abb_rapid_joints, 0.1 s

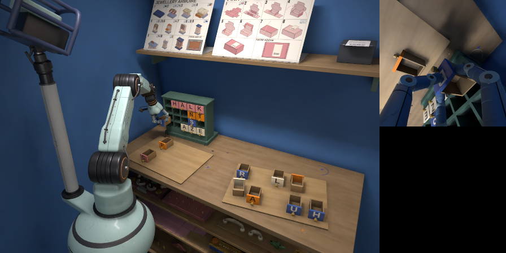R joints -29 45 69 -16 46 36, 616 304 154, 31 0 -95, 95 4 31, 35, tips 0 -10 142, 32 14 146, -30 12 145. Torso joints 307. Base. Camera -456 -702 871, 72 52 -47, 56 -83 -6
MoveAbsJ [-29.3,45.1,69.1,-15.7,46.4,35.9], vmax, fine, tool0;
g_MoveTo 35.4;
Set_thumb [0.0,-9.7,141.9];
Set_index [31.8,13.9,145.5];
Set_middle [-30.2,12.4,145.4];
Set_torso [307.1];
Set_base [0.0,0.0,0.0];

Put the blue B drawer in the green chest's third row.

MoveAbsJ [-29.5,44.9,69.4,-16.1,46.0,36.3], vmax, fine, tool0;
g_MoveTo 20.6;
Set_thumb [0.0,-6.7,140.5];
Set_index [9.9,9.5,138.5];
Set_middle [-7.3,8.3,137.4];
Set_base [0.0,-0.2,0.0];
